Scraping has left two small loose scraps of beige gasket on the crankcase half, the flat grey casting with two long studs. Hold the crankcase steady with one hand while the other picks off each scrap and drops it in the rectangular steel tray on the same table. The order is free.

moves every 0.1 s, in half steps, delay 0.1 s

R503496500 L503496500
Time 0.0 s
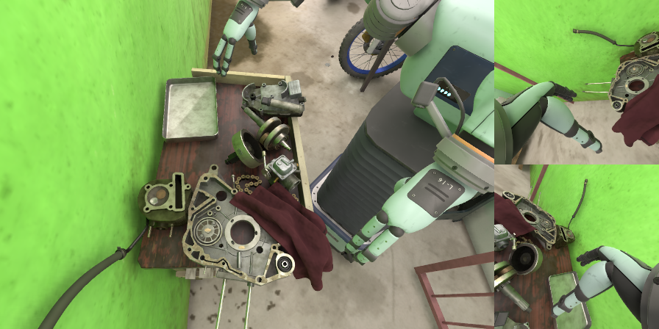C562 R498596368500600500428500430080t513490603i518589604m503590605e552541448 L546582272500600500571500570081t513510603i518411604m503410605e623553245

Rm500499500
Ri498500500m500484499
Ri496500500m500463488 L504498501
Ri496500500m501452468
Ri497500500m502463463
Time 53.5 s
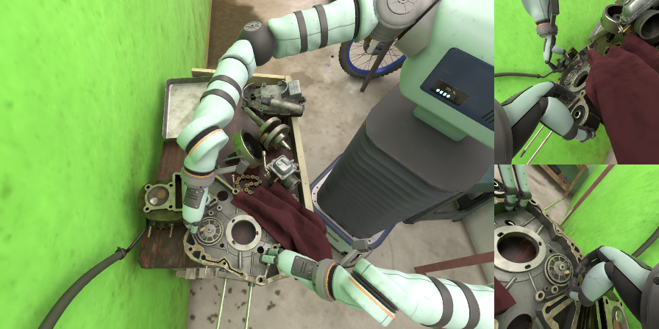C562 R478639290500600502466502406001t515528590i516548592m506537562e509594381 L523643267484599506592517465053t513493604i517428605m503428605e623609250

Ri501507505
Ri500507504
Ri500505504
Ri500505503
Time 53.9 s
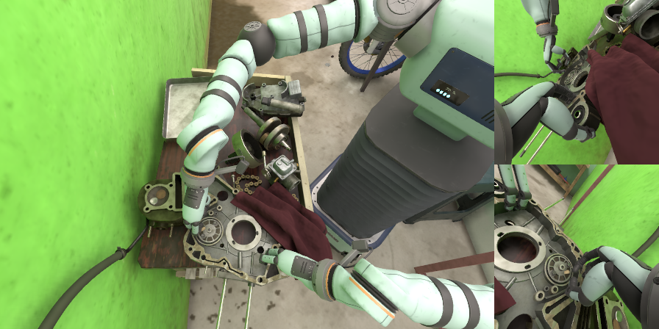C562 R478639290500600502466502406004t515529590i518553597m506537562e509594381 L523643267484599506592517465053t513493604i517428605m503428605e623609250

Ri500504503
Ri500504503
Ri500504502
Ri500504502
Ri500505502
R503496503i500504502
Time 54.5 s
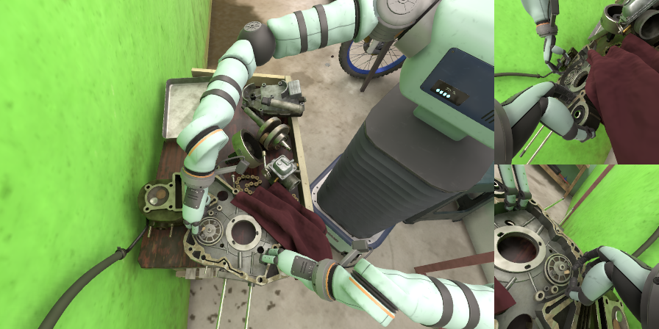C562 R478639290500600502467502406007t515528590i517561602m506537562e509594381 L523643267484599506592517465053t513493604i517428605m503428605e623609250

R503494515504494498500i500504502
R502492528508488497500i500503501
R504490532511486496500
R505492528511488496500
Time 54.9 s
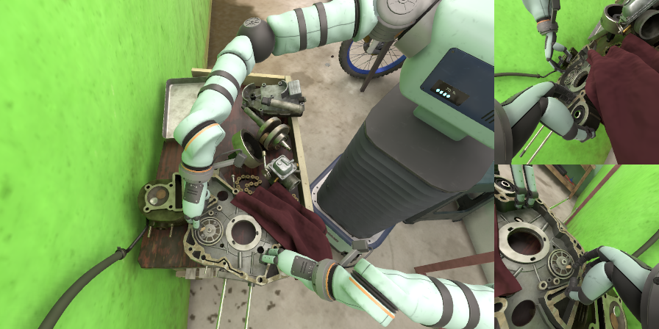C562 R478638293501600505471505405010t515528590i518567605m506537562e509593383 L523643267484599506592517465053t513493604i517428605m503428605e623609250

R503494518
hold
R502496501500498500500
hold
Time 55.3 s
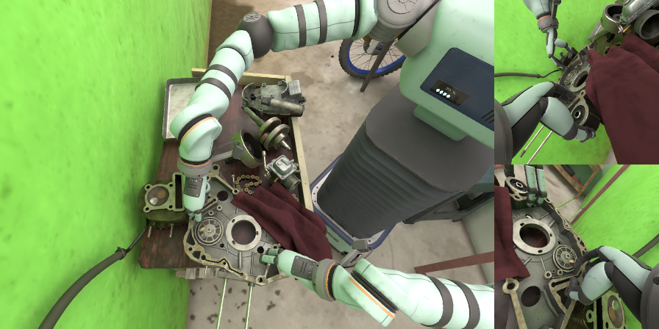C562 R479637297502599510476510403011t514529590i518567605m506537562e508591384 L523643267484599506592517465053t513493604i517428605m503428605e623609250

hold
Ri500507500
Ri500505501
Ri500513499
Ri500511499
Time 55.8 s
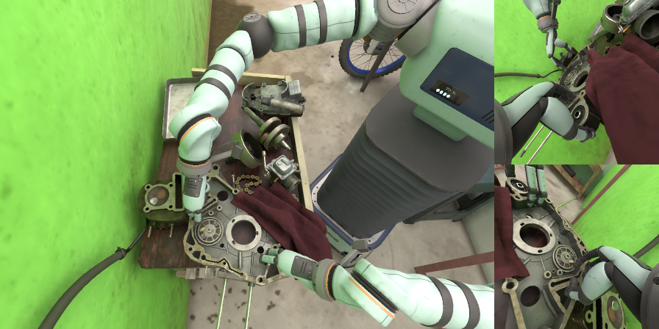C562 R479637297502599510477510403012t514529590i518570605m506537562e508591384 L523643267484599506592517465053t513493604i517428605m503428605e623609250

Ri500511499
hold
Ri500505499
Ri500505499
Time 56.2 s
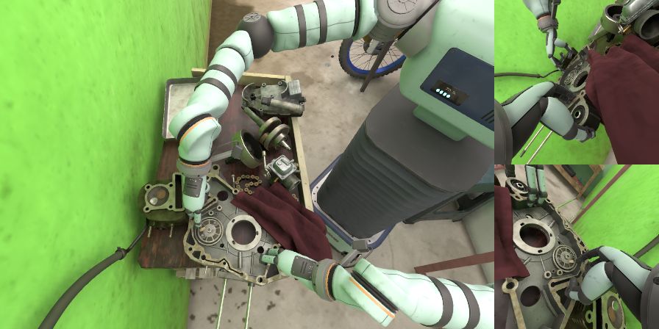C562 R479637297502599510477510403019t515529590i518584605m506537562e508591384 L523643267484599506592517465053t513493604i517428605m503428605e623609250

Ri500505499
hold
Ri501504499
Ri501504498
R503498500i500504498
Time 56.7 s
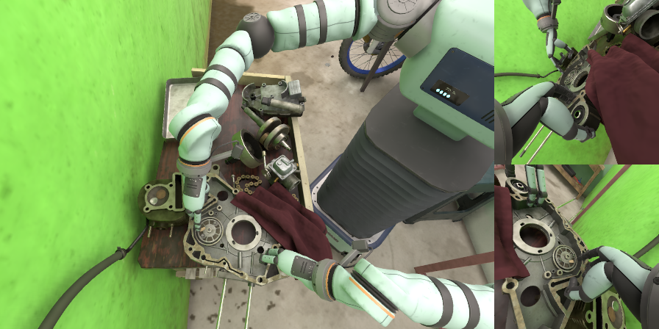C562 R479637297502599510477510403023t515528590i518591603m506537562e508591384 L523643267484599506592517465053t513493604i517428605m503428605e623609250

R501502496504500498500i500503499
R498506493507500498500i500501500
R498508493i500501500
R498510496502500501500
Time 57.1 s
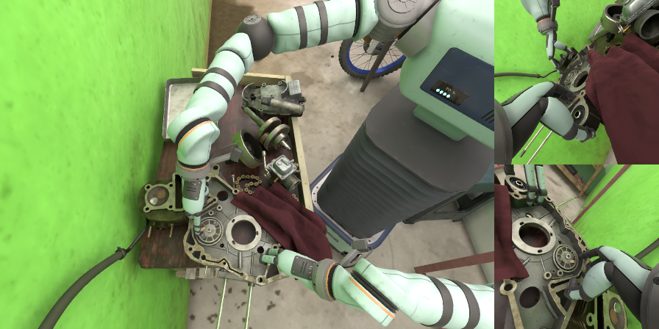C562 R479638297503599512477512403025t515528590i518596601m506537562e509591382 L523643267484599506592517465053t513493604i517428605m503428605e623609250

R501508498
R502504501
hold
Ri500499500
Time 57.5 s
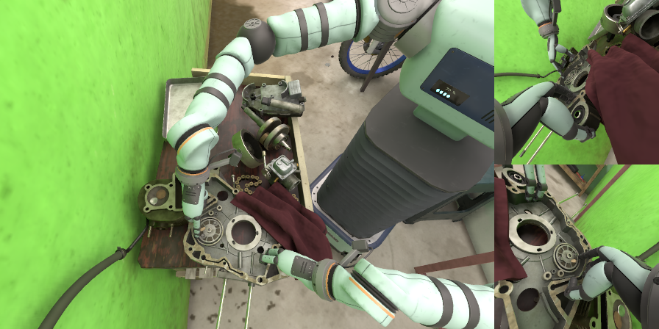C562 R478641296503599513477514404025t515528590i518596601m506537562e509592380 L523643267484599506592517465053t513493604i517428605m503428605e623609250

hold
hold
R505496507
R506496511
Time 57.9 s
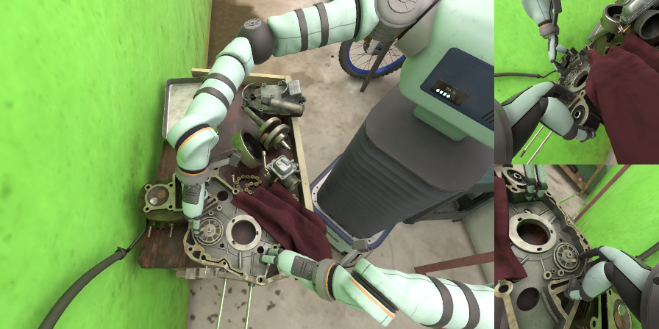C562 R478641296503599513477514404024t515529590i518595601m506537562e509592380 L523643267484599506592517465053t513493604i517428605m503428605e623609250

R508496509i500499501
R508498509
R508498509i500501500
R509496508
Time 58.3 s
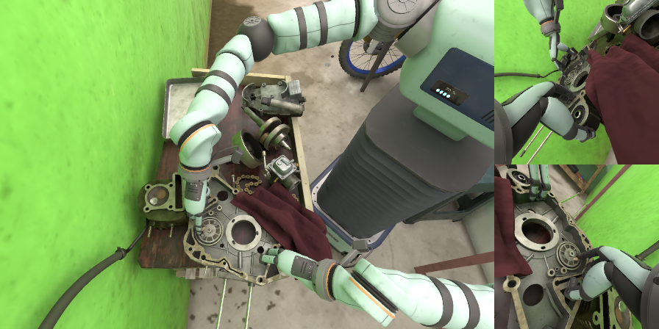C562 R479641297503599513477514404025t515528590i518595602m506537562e509592383 L523643267484599506592517465053t513493604i517428605m503428605e623609250

R509496505
R507496504
Ri500499500
R504498501
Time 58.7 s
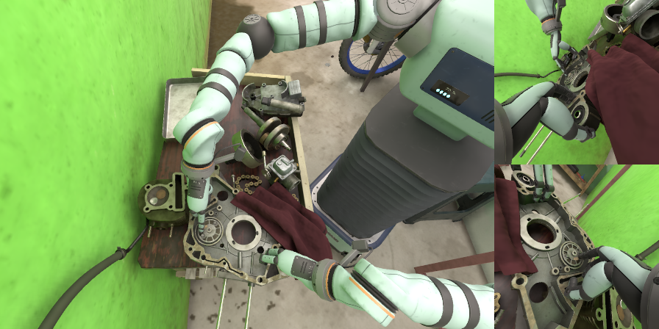C562 R480641299503599513477514404025t515528590i518596601m506537562e509592385 L523643267484599506592517465053t513493604i517428605m503428605e623609250

hold
hold
R503496503i500494503
R503496505i500493503
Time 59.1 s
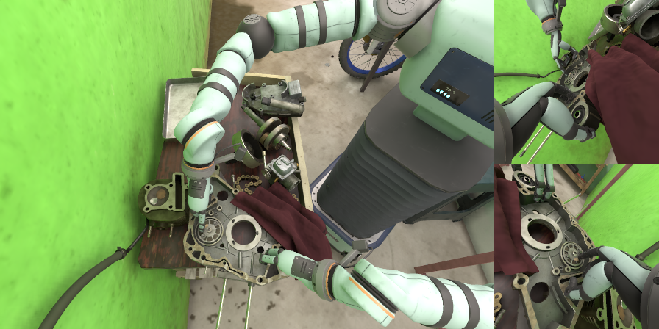C562 R480641299503599513477514404024t515529590i518595601m506537562e509592385 L523643267484599506592517465053t513493604i517428605m503428605e623609250

R505496507
R503498508
R502498507
R502498507i501499501
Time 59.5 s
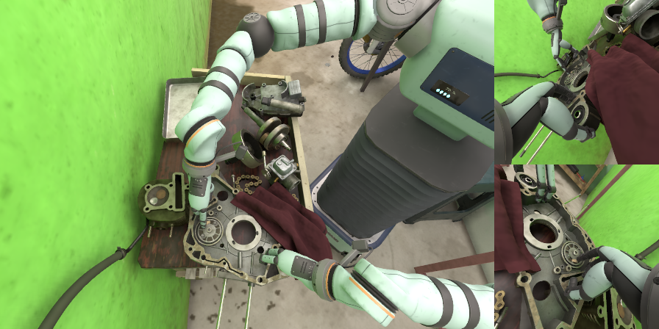C562 R481641300503599513477513404022t515528590i518590604m506537562e508592386 L523643267484599506592517465053t513493604i517428605m503428605e623609250

R502498507i501500500
Ri500502499
Ri499505498
hold
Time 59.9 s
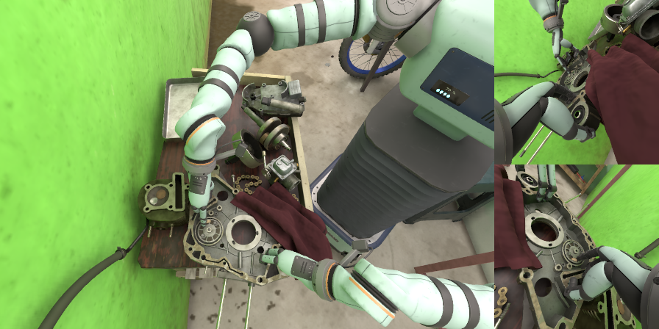C562 R481641301503599513477513404023t515528590i519591603m506537562e508592387 L523643267484599506592517465053t513493604i517428605m503428605e623609250

R503496500i498503499
R503492500i499502499
R504488501
R512486510i501500500
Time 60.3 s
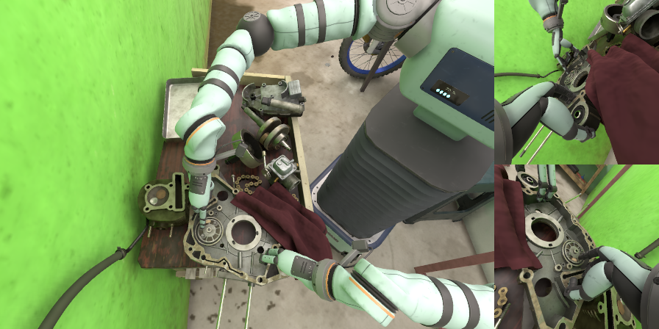C562 R481641301503599513477514404025t515528590i518596601m506537562e508592387 L523643267484599506592517465053t513493604i517429605m503428605e623609250

R520488523
R521496528
R517502523
R510506513
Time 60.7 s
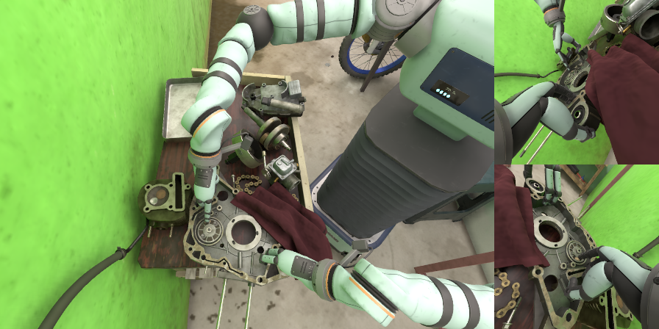C562 R484639305503599513477513404025t515529590i518596601m506537562e508591392 L523643267484599506592517465053t513493604i517428605m503428605e623609250

R505506504
R501504498
R500500494
R501498493
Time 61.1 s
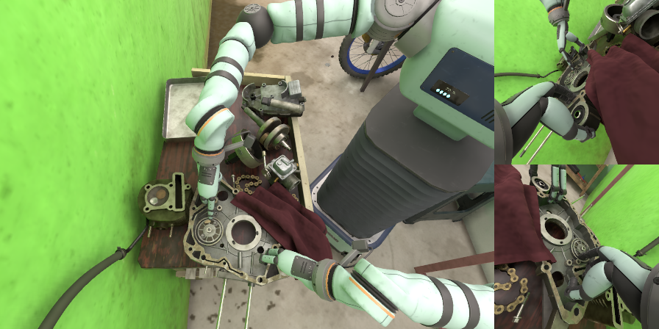C562 R485641306503599513477514404025t515529590i518596601m506537562e509591393 L523643267484599506592517465053t513493604i517428605m503428605e623609250

R501498493i500499500
R501498493
R501498493i501499501
R501496496i501494503
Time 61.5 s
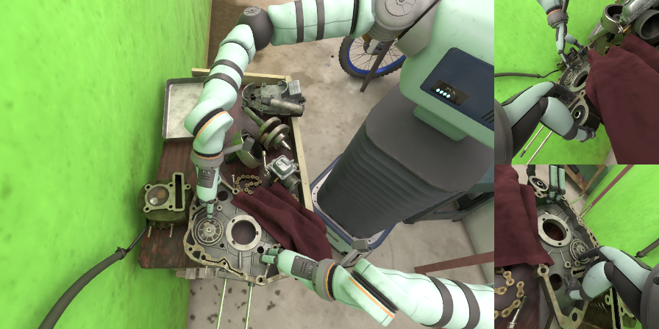C562 R484641305503599513477514404024t515529590i518594602m506537562e508592392 L523643267484599506592517465053t513493604i517428605m503428605e623609250

Ri501493503
hold
Ri499499500
Ri499503499
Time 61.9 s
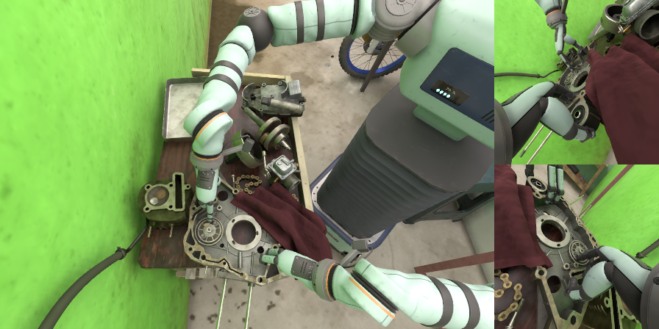C562 R484641304503599513477513404022t515528590i519590604m506537562e508592391 L523643267484599506592517465053t513493604i517428605m503428605e623609250

R503492503i498505498
R502484501i498506497
R500474494i499505497
R498468490i501502499
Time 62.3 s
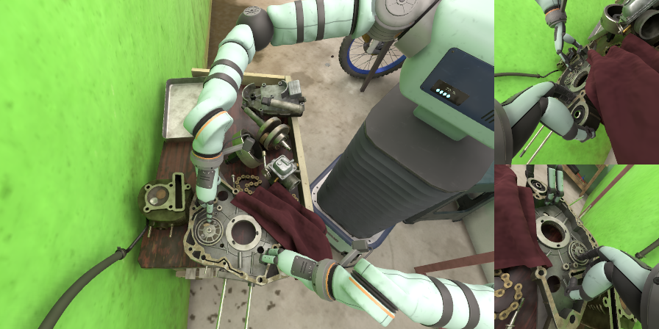C562 R484640304503599513477513404024t515528590i517594602m506537562e508591391 L523643267484599506592517465053t513493604i517429605m503428605e623609250

R501476493i501501499
Ri501501500
R502496501 Lt502477497i501511499
hold
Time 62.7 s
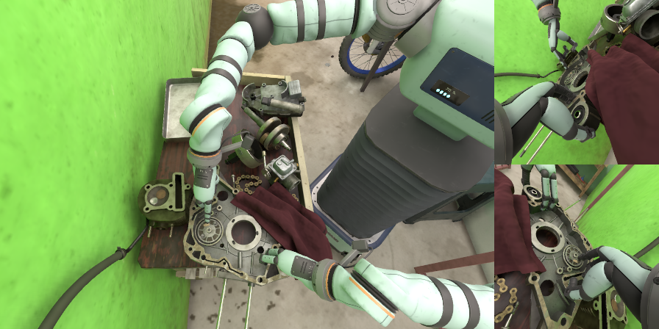C562 R484636302503599513477514404024t515528590i518593602m506537562e508589389 L523643267484599506592517465053t513493604i517428605m503428605e623609250

R498498499
R488502492500490500500
R478508486500478500500
R476512485500474500500
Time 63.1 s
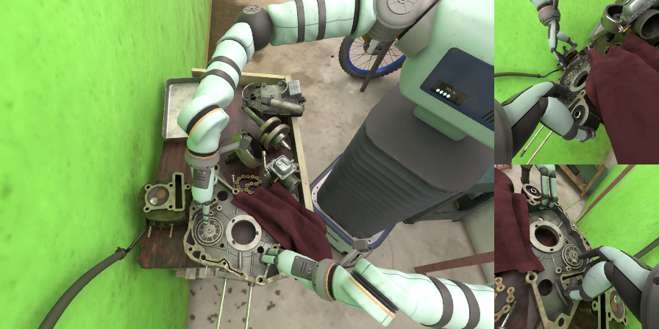C562 R483636302503599513478514403025t515528590i518595602m506537562e508590388 L523643267484599506592517465053t513493604i518428605m503428605e623609250

R479512487500478500500
R488512492499486502500
R497510497499492502500
R500506503502498501500
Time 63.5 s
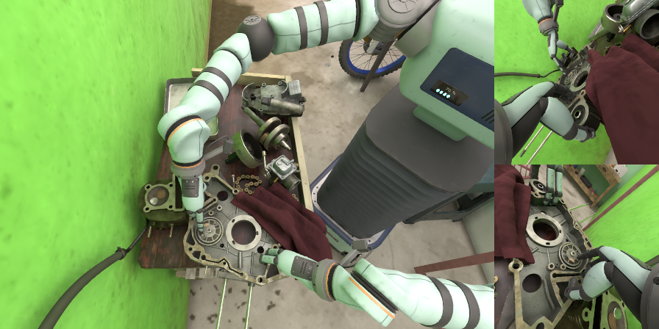C562 R477639299501599514496514401025t515529590i518595602m506537562e509591381 L523643267484599506592517465053t513493604i518428605m504428605e623609250

R505500507502504501500
R509498508499512502500
R512498508499520502500
R512496508500524500500
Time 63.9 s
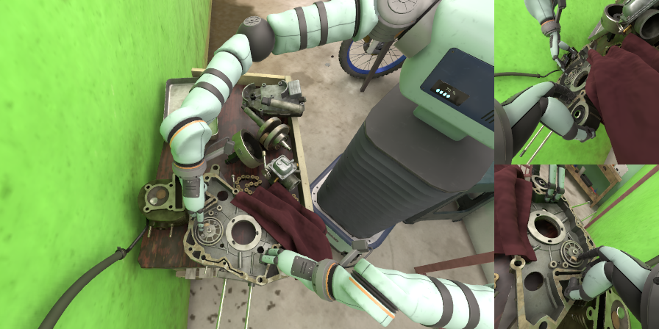C562 R478641299501599514493514401025t515529590i518595602m506537562e509592383 L523643267484599506592517465053t513493604i518428605m504428605e623609250

R513496506500524500500i501500500
R513496506500522500500
R512498505500522500500
R512498505498520499500
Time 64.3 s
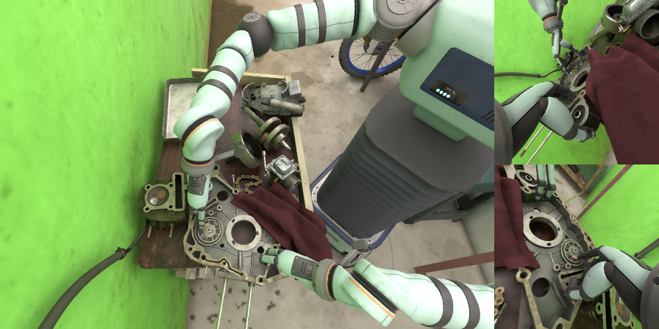C562 R480641300503599513477514404025t515529590i518595602m506537562e508592387 L523643267484599506592517465053t513493604i518428605m504428605e623609250

R510496503498518499500
R506496502500510500500i499499500
Ri499500500
hold
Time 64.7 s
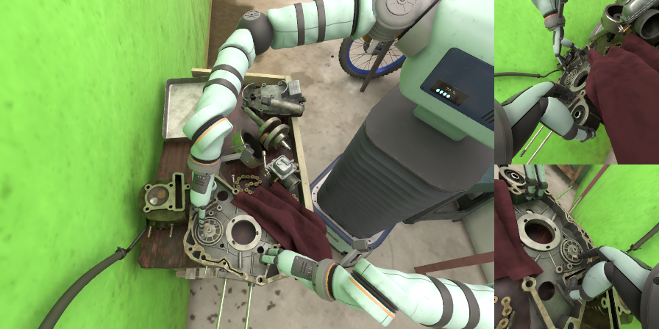C562 R482641301505599512464513408025t515529590i519595602m506537562e508592388 L523643267484599506592517465053t513493604i518428605m504428605e623609250

hold
R498494496500492500500
R495494490500484500500
R495496490500480500500
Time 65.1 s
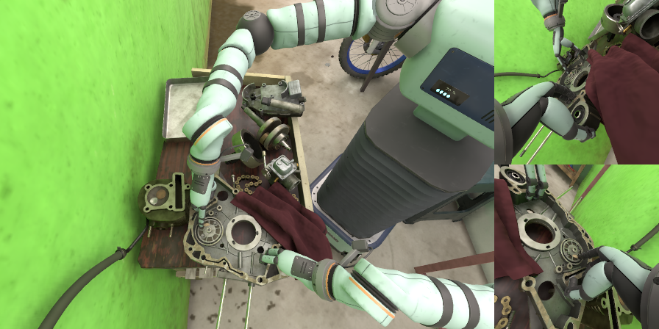C562 R481641301505599513466513407025t515529590i518596601m506537562e508592388 L523643267484599506592517465053t513493604i518428605m504428605e623609250

R497500492500480500500
R500498497500486500500 Lt503477497i499512499
R503498503500492500500
R503498505500498500500i501499500
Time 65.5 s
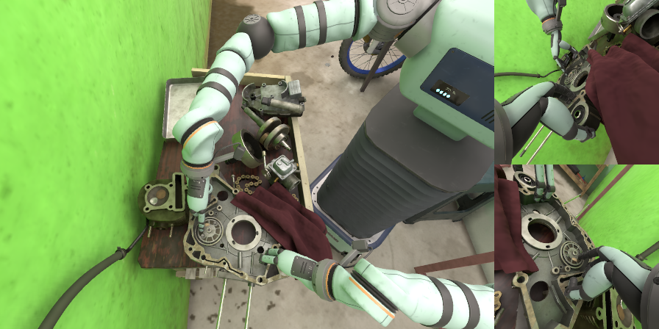C562 R480641299503599513479514403025t515529590i518596601m506537562e509592385 L523643267484599506592517465053t513493604i518428605m504428605e623609250

R505496507500504500500
R506496508500510500500i501499501
R508498507500512500500i500498501
R508498507500514500500i500499501
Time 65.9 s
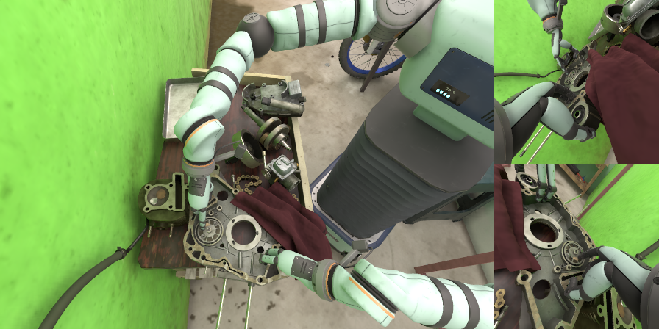C562 R481641300503599513477514404024t515529590i519595602m506537562e509592386 L523643267484599506592517465053t513493604i518428605m504428605e623609250

R508496507502514501500i499500500
R509496505502514501500i499499501
R509496505500512500500
R505498504500508500500i499500500
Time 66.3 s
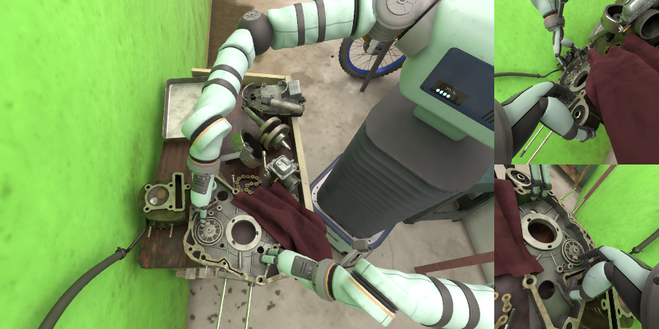C562 R482641301504599513467514407024t515529590i518595602m506537562e508592388 L523643267484599506592517465053t513493604i518428605m504428605e623609250

Ri500501499
Ri500502499
Ri501502499
Ri501504498
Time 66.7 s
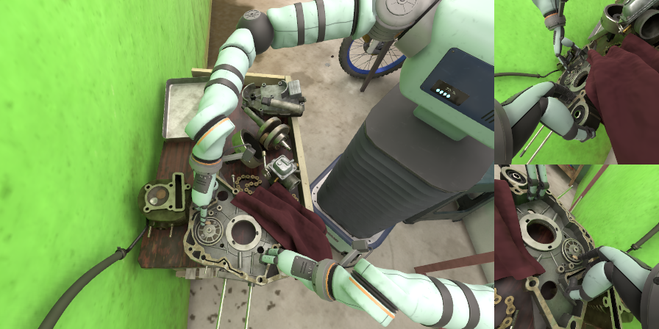C562 R482641302505599513463514408024t515529590i518594602m506537562e508592389 L523643267484599506592517465053t513493604i518428605m504428605e623609250

R502494501i501504498
R500492500i501505497
R501486498i501503498
R501478498i499500500
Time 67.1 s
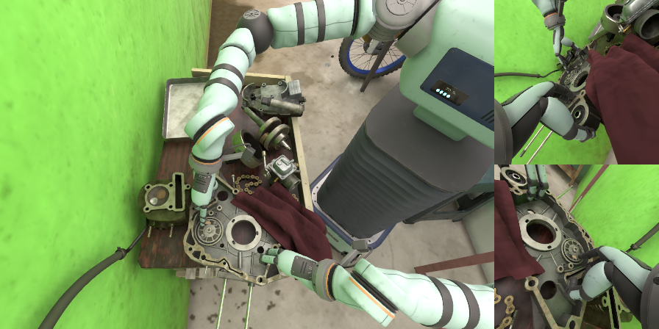C562 R482641302505599513463514408025t515529590i519596601m506537562e508592389 L523643267484599506592517465053t513493604i518428605m504428605e623609250

R501466498i499499500
R501460496
R503472497
R503488500
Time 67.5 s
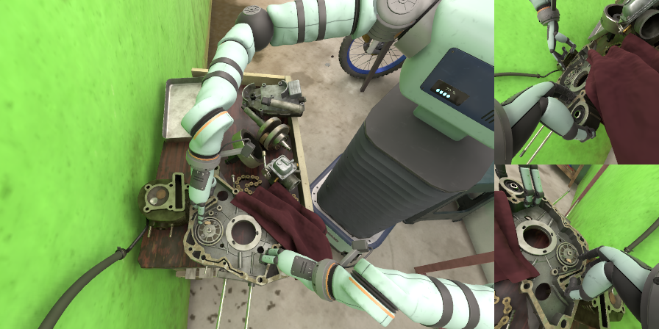C562 R482635301505599513463514408024t515529590i518594602m506537562e508589388 L523643267484599506592517465053t513493604i518428605m504428605e623609250

hold
hold
R502498491497504500500t500493501i495494502
R500500482495510503500t500497500i495489502e506528481
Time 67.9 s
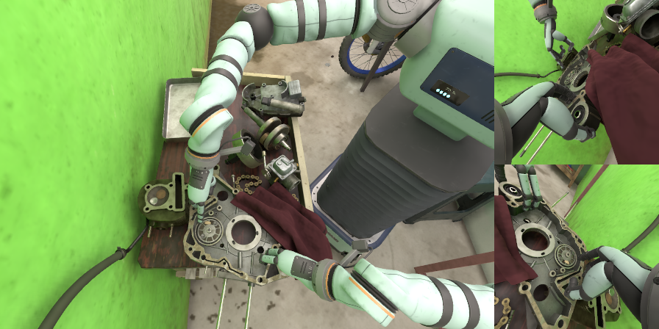C562 R482633300505599513463514408023t515528590i518592603m506537562e508588388 L523643267484599506592517465053t513493604i518428605m504428605e623609250

R498502475493512505500t500501500i496487497e509548474
R498502472493512505500i498489494e513554466
R498502472495514503500i499490488e517552462
R498502472495514503500i500489490e519548463
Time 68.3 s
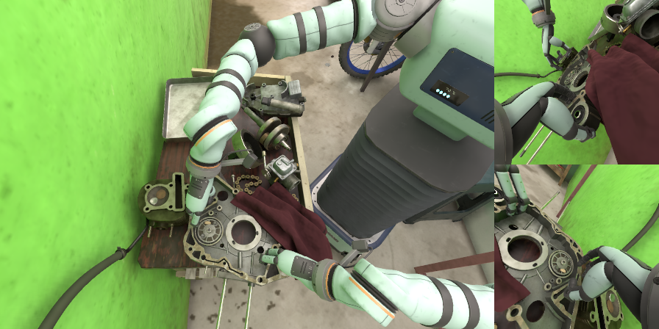C562 R481634294504600508455509411016t514528591i513576600m506537562e510596383 L523643267484599506592517465053t513493604i518429605m504428605e623609250

R500500476493512505500t500501500i501490493e520546467
R500500484493510505500i501490497e521542473
R500498494496508502500i501491499e514526483
R503498500i501488500
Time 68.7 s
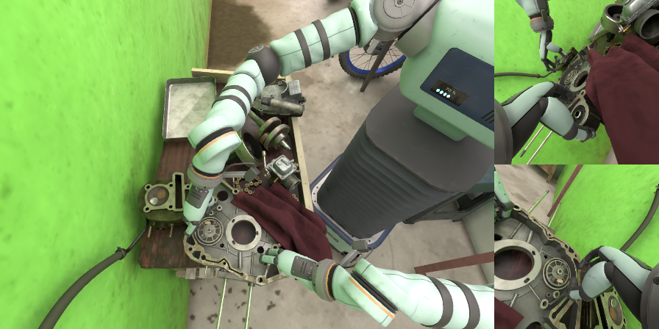C562 R480635290502600504447504415009t514529591i513564592m506537562e514606377 L523643267484599506592517465053t513494604i518429605m504428605e623609250

Rt500499500i501490500
R502496501t500497498i501496498m500500499
Rt500495500i500498500m499500500
Rt500499500i500497500
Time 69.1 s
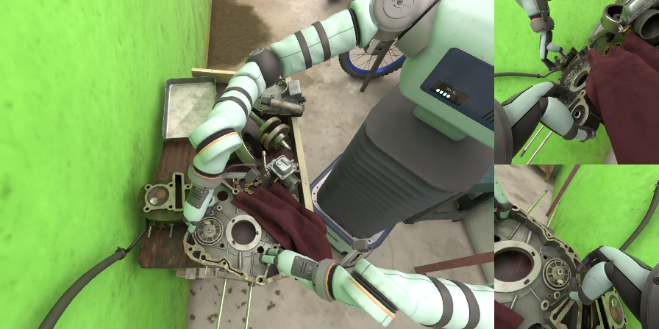C562 R480635290502600503446504416004t514528590i515553591m506537562e514607377 L523643267484599506592517465053t513493604i518428605m504428605e623609250

Rt500502501m500500501
Rt501505498i501495498m500500499
R502496501t501512494i502489494m500500498
Rt500499500i500499500m500500501
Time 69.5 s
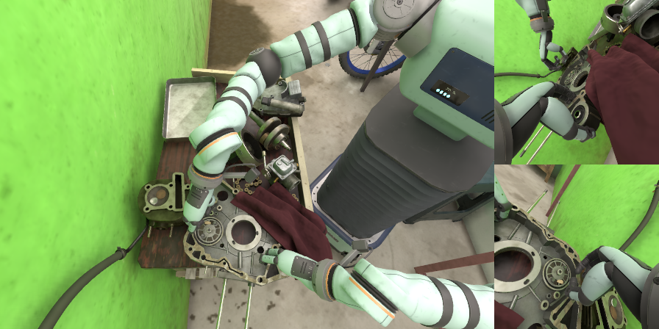C562 R480635290502600503446504416001t515529590i515549591m505536562e514607377 L523643267484599506592517465053t513493604i518428605m504428605e623609250

Rt500503499i500497499m500500499
Rt500495503i499505503m500500502
Rt500495502i499505502
R502498501m500500501
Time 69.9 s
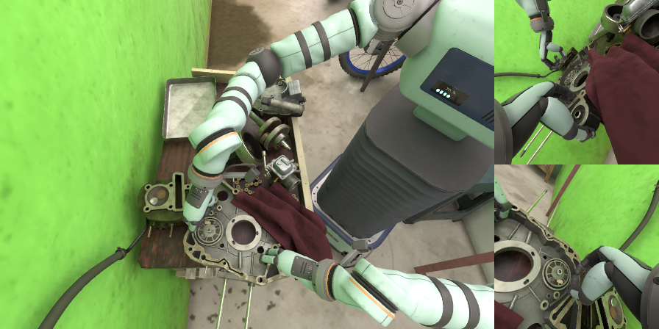C562 R480635290502600503446504416000t515531589i516547590m505536562e514607377 L523643267484599506592517465053t513493604i518428605m504428605e623609250

R502500501
R503502500t500499500
hold
R502500501
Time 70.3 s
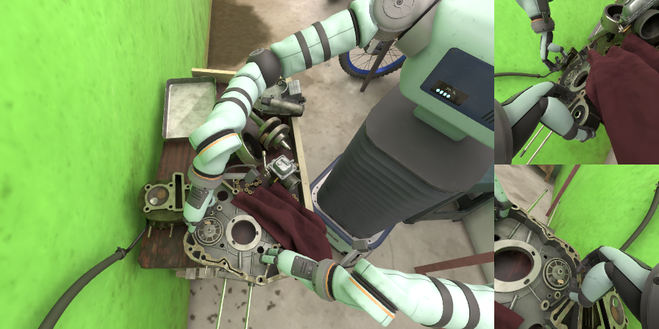C562 R480636289502600503446504416004t515527590i515551592m505536562e514607377 L523643267484599506592517465053t513493604i518428605m504428605e623609250

hold
hold
hold
R502504501t500502500i500499500
R502514501t500504498i501496498m500500499
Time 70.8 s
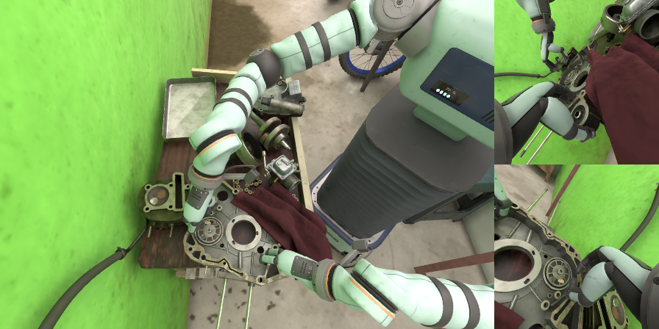C562 R480636290502600503446504416004t515527590i515551592m505536562e514608377 L523643267484599506592517465053t513493604i518428605m504428605e623609250

R503518500t500502500i500499500m500501500
R504518501t500504499i500497499m500500499
R503514503t501505498i501495498m500500497
R502510501t500499501i500501501m500500501
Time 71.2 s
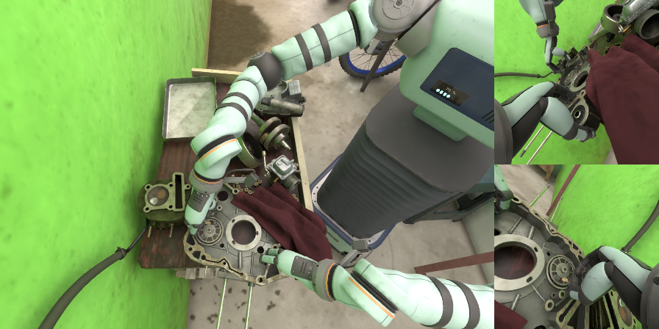C562 R480641290502600503446504416001t515530590i515549591m505537562e515610377 L523643267484599506592517465053t513493604i518428605m504428605e623609250

hold
Rm500500502
hold
hold
